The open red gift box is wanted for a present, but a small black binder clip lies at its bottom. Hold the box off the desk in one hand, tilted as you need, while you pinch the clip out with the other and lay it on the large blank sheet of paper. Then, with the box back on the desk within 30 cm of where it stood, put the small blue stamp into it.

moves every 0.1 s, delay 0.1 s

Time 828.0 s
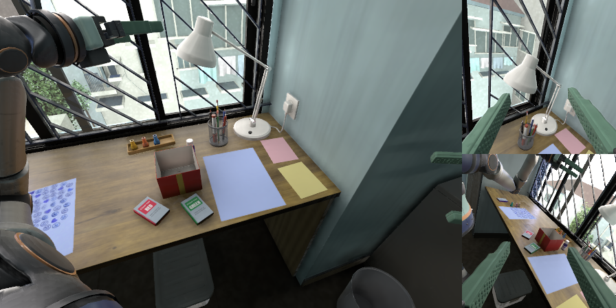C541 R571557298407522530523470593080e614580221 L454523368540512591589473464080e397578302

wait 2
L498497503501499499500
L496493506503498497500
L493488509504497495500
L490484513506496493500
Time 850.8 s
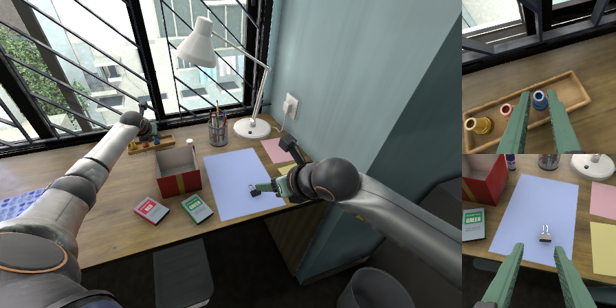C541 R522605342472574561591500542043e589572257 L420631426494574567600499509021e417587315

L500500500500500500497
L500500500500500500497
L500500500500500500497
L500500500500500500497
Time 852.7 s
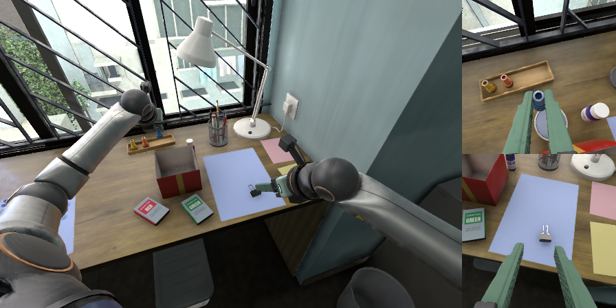C541 R522606342472574561591500542043e589572257 L436605402488576564598499520014e406585307

L532499454497493499500e492488501
L530506455497493500500e493484504
L524522463497494500500e495489502
L516539474497496499500e498502497
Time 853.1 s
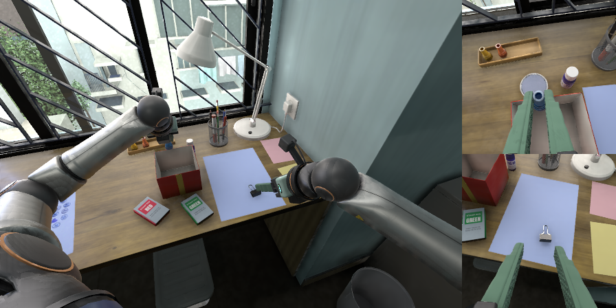C541 R522606342472574561591500542043e589572257 L449606382482578560596500529014e403580308

L509548486498498499500e500512492
L503547496
L501537500
L500525500
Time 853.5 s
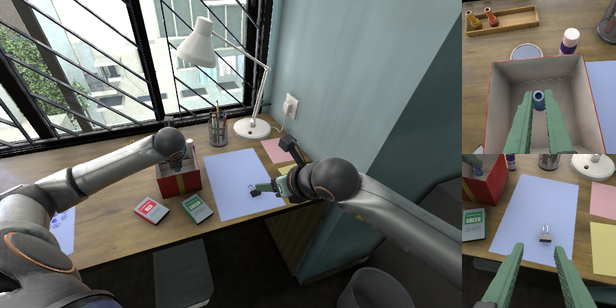C541 R522606342472574561591500542043e589573257 L452626377481580557595500532014e404585305

L500512500
hold
hold
hold
L500500500
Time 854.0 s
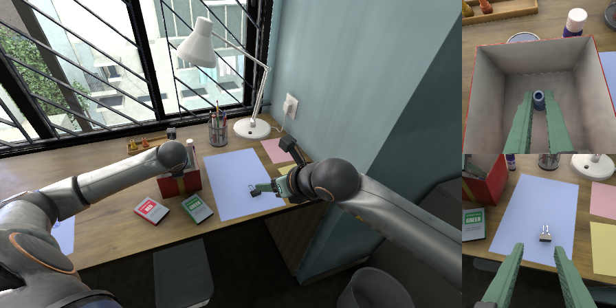C541 R522606342472574561591500542043e589573257 L452630377481580557595500532014e404586304

L500501500
L500503500
L500504500
L500505500
L500500500
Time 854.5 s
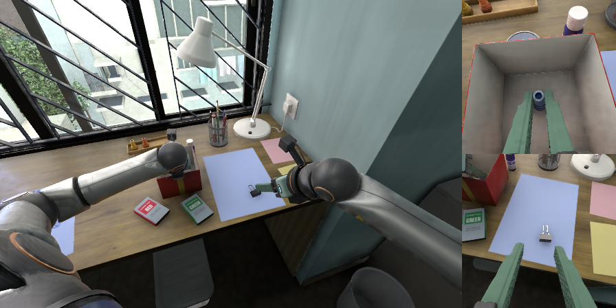C541 R522606342472574561591500542043e589573257 L452631378481579558595499532014e404587304

hold
hold
hold
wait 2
L500500500500500500532
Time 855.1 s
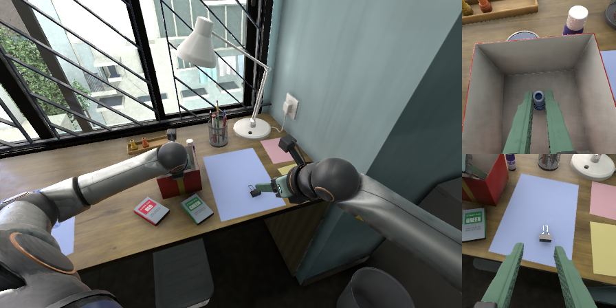C541 R522606342472574561591500542043e589573257 L452631377481580557595500532014e404587304

hold
hold
hold
hold
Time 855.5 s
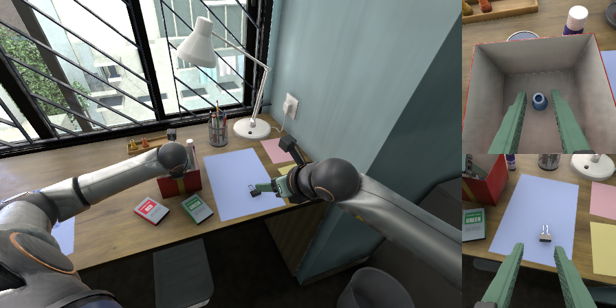C541 R522606342472574561591500542043e589573257 L452631377481580557595500532043e404587304

hold
hold
L501494498
L502485495
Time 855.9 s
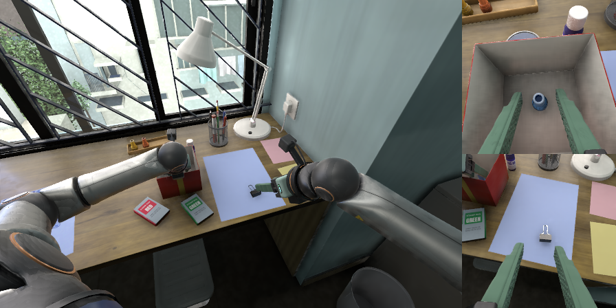C541 R522606342472574561591500542043e589573257 L452630377481580557595500532046e404586304

L503474491
L504465488
L505459486e496481509
L506455483501500500500e496471513
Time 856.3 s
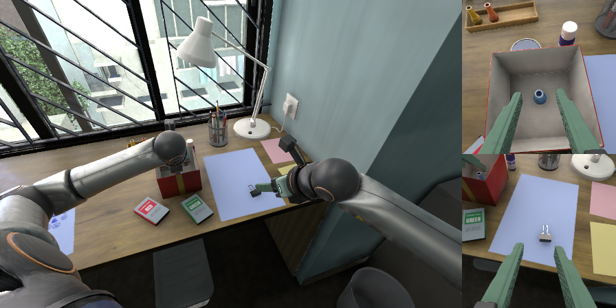C541 R522606342472574561591500542043e589573257 L454616372481580558595499531046e402581306

L506457481502500501500e496469513
L506463480502500501500e498475510
L505472483502499501500e500482508
L504480488502499501500e503488507
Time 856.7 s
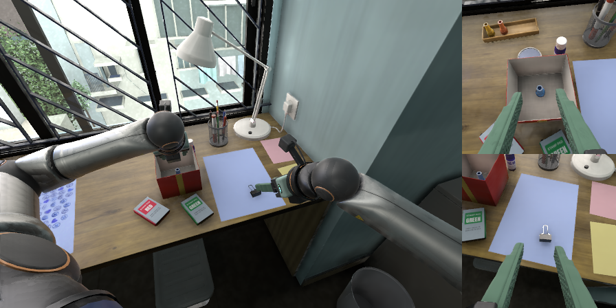C541 R522606342472574561591500542043e589573257 L457600364480577560595500532046e401570311

L502490494501500501500e502494504
L501497498
hold
hold
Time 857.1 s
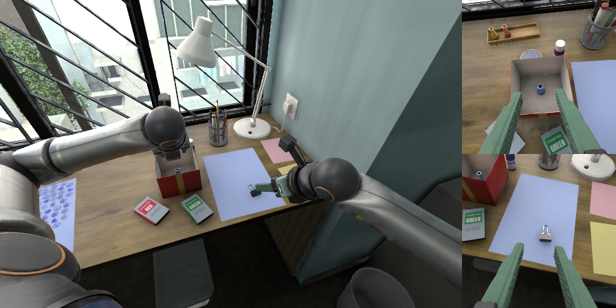C541 R522606342472574561591500542043e589572257 L457597363479576561595500532046e402568312

hold
hold
hold
hold
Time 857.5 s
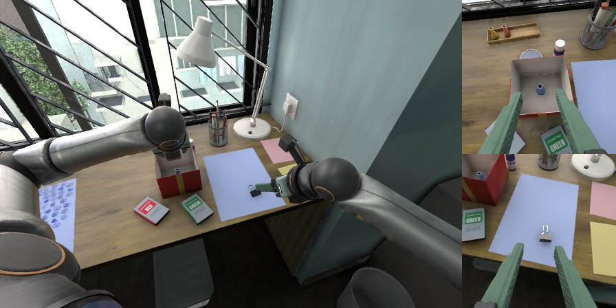C541 R522605342472574561591500542043e589572257 L457597363479576561595500532046e402568312

hold
hold
hold
hold
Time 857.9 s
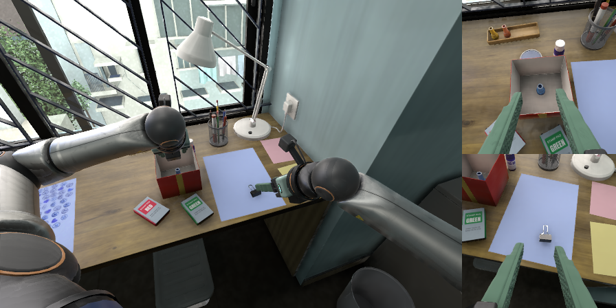C541 R522606342472574561591500542043e589572257 L457597363479576561595500532046e402568312

done
